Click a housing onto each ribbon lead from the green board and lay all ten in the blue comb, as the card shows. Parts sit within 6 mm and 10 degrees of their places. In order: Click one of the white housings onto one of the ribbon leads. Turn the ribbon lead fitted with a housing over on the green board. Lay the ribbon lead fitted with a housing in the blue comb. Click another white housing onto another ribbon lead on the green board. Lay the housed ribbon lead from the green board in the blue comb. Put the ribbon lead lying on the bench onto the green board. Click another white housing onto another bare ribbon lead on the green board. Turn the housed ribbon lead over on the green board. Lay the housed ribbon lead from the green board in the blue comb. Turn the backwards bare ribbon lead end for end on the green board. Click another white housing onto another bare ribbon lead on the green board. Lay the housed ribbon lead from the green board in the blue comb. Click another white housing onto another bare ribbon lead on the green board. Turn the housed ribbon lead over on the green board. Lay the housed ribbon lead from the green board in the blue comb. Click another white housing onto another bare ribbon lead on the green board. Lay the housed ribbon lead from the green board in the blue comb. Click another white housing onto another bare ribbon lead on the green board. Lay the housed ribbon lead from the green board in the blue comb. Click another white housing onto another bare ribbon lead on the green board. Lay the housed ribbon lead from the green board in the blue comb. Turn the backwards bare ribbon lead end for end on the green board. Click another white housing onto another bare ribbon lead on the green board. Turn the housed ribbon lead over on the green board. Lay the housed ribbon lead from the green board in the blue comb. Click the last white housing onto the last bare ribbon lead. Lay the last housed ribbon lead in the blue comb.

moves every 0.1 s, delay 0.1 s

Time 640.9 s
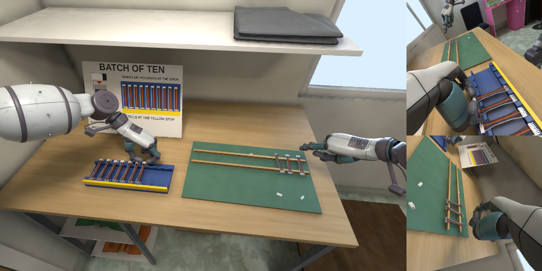C544 R604630357511590542420483557000t544596617i540636650m508549580e667545226 L440648361499598481400500505003t525459633i527427636m509444579e355549296 E500546

hold
Lt500501500i500498500
Lt500503500i499495500m500501505
Lt500502500m500502509
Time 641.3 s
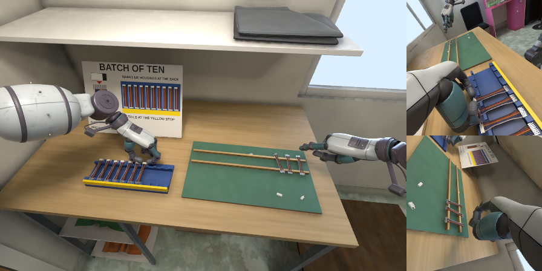C544 R604630357511590542420483557000t544596617i540636650m508549580e667545226 L440648361499598481400500505005t525460633i527426636m509444579e355549296 E500546

Lt500501500m500502509
Lt500499500m500500507
Li500500499m500500505
L500499500
